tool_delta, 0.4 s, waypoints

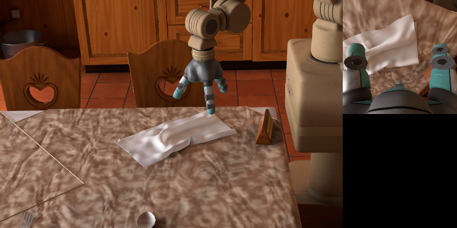R 57 731 1468, 0 100 0, 95 0 -32, 133, tips 0 -82 119, 69 40 120, -66 38 122. Camera 1603, -2 47 88, 100 5 0

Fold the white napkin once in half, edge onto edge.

R506503502499501503500t500504501i499499500m498501498
